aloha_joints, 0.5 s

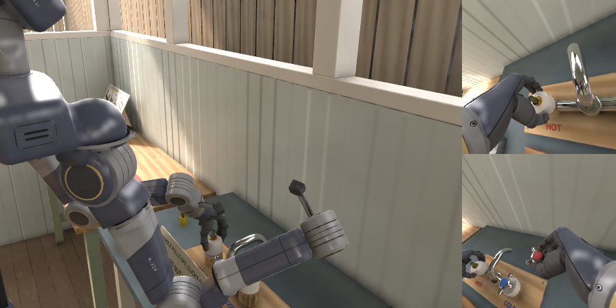R joints 53 30 -9 88 60 -97 -2, 481 -348 220, 8 71 -70, 99 -11 0, 12, tips 14 28 124, 15 65 125, 6 45 62, -10 43 55, -22 42 51. L joints -15 28 -42 83 -16 -90 67, 469 -49 83, 0 0 -100, -98 -22 0, 47, tips 14 -15 124, 24 -78 125, 6 -77 125, -10 -43 56, -22 -42 51. Torso joints 710. Base. Camera -198 -841 740, 64 69 -35, 73 -68 0
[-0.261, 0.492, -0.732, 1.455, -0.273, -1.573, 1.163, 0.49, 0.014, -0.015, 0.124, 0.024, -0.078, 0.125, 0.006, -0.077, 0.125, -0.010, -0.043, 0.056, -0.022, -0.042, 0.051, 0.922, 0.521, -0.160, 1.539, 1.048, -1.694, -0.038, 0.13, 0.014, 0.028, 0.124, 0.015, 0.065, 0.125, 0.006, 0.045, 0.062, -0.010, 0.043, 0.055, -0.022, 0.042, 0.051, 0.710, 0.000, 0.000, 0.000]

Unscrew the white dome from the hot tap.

[0.001, 0.396, -0.782, 1.580, 0.045, -1.258, 0.382, 0.62, 0.015, -0.009, 0.124, 0.024, -0.084, 0.125, 0.006, -0.083, 0.125, -0.010, -0.042, 0.060, -0.022, -0.041, 0.054, 0.922, 0.521, -0.160, 1.540, 1.048, -1.695, -0.037, 0.00, 0.019, 0.065, 0.107, 0.023, 0.027, 0.104, 0.006, 0.045, 0.062, -0.010, 0.042, 0.055, -0.021, 0.042, 0.051, 0.710, 0.000, 0.000, 0.000]
